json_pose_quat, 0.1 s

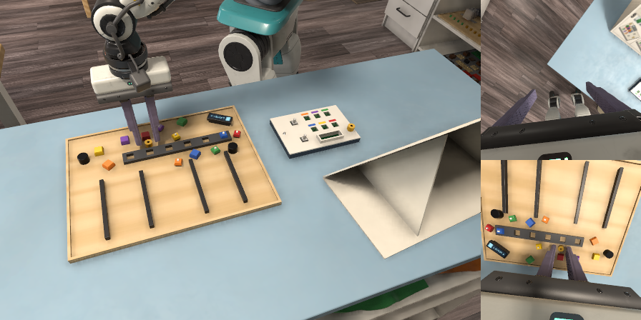R -29 -654 38, 0 0 -100, -73 -69 0, 26. L 441 0 234, 0 0 -100, 0 -100 0, 128. Base. Camera 342 -1037 552, -25 60 -76, 91 41 3
{"right": {"position": [-0.029, -0.654, 0.038], "rotation": [0.000, -0.918, 0.397, -0.001], "gripper": 0.026}, "left": {"position": [0.441, 0.000, 0.234], "rotation": [0.000, 1.000, 0.000, 0.000], "gripper": 0.128}, "base": [0.000, 0.000, 0.000]}

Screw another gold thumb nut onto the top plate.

{"right": {"position": [-0.029, -0.654, 0.030], "rotation": [0.000, -0.919, 0.393, 0.000]}}
